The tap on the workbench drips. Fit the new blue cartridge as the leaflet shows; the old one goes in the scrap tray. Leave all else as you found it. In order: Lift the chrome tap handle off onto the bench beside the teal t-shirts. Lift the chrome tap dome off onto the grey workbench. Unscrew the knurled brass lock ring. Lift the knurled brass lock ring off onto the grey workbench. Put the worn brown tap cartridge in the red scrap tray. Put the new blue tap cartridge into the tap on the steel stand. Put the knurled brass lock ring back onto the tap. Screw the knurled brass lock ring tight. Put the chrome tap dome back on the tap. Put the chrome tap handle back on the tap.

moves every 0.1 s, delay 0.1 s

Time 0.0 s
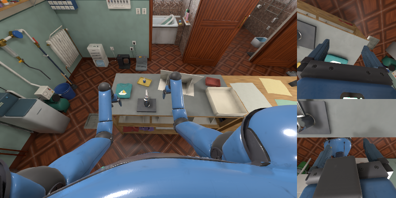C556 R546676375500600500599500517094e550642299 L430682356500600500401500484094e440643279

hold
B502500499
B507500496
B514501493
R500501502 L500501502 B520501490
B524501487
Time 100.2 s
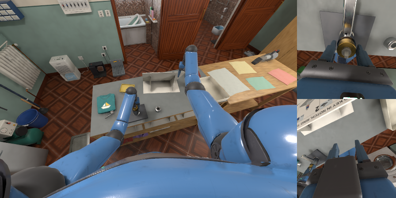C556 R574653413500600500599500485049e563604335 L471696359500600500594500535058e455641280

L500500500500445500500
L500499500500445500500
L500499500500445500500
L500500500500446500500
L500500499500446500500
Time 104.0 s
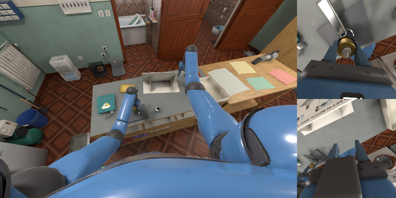C556 R574653413500600500599500485049e563604335 L471696359500600500591500459048e455641281

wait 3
L500500500500523500500
L500500500500546500500
L500500500500554500500
L499500500500554500500
L499500500500554500500
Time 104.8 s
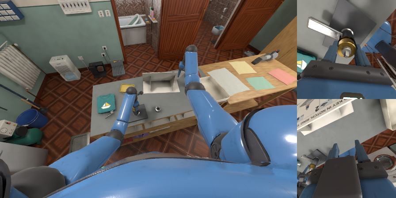C556 R574653413500600500599500485049e563604335 L471696359500600500547500412048e455641281

L499500500500555500500
L499500500500555500500
L499500500500555500500
L499500500500555500500
L499500501500554500500
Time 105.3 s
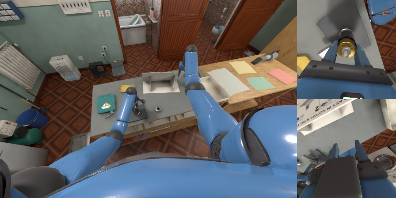C556 R574653413500600500599500485049e563604335 L471696359500600500447500415048e455642280

L499500501500554500500
L499500501500555500500
L500500501500555500500
L500500501500555500500
L500500501500555500500
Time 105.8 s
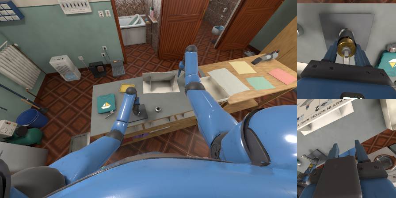C556 R574653413500600500599500485049e563604335 L471696359500600500400500502048e455642280

L500500501500554500500
L500500501500554500500
L500500501501555500500
L500500501501555500500
L500500501500555500500
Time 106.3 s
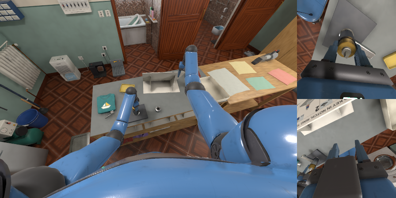C556 R574653413500600500599500485049e563604335 L471696359500600500452500588048e455642280

L501500501501555500500
L501500501501554500500
L501500500501555500500
L501500500501555500500
L501500500501555500500
